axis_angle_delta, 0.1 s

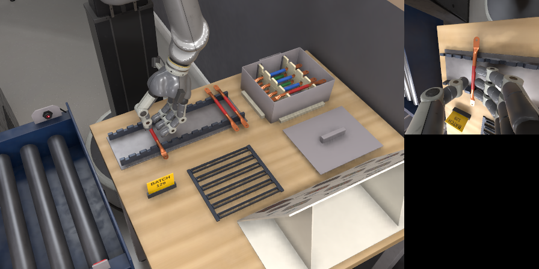R 491 -117 901, -1 -42 -91, 2 91 -42, 12, tips 0 -19 176, 30 17 178, 0 17 178, -30 17 178. Base. Camera 1222 -352 1714, -58 30 -75, 47 88 -1

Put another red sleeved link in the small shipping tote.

position: 0.0 0.0 -0.2; rotation: -0.13 -0.52 0.85 0.2; gripper: 1.2; thumb: 0.0 0.0 0.0; index: 0.0 -0.1 0.0; middle: 0.0 0.0 0.0; ring: 0.0 -0.1 0.0
base: 0.0 0.0 0.0
